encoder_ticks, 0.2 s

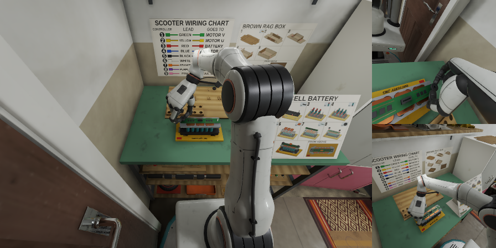R joints -5 23 89 -5 111 -165, 525 146 95, -2 2 -100, -62 79 3, 8, tips 24 45 154, 25 86 156, 9 64 89, -14 61 79, -31 59 72. Torso joints 371. Base. Camera 20 153 635, 66 -4 -75, -5 -100 0
1993,2312,3061,1993,3317,165,8,24,45,154,25,86,156,9,64,89,-14,61,79,-31,59,72,371,0,0,2048

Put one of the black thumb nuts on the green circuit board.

2024,2249,3149,2126,3165,356,0,25,54,151,27,77,152,9,64,90,-14,62,79,-30,59,72,371,0,0,2048
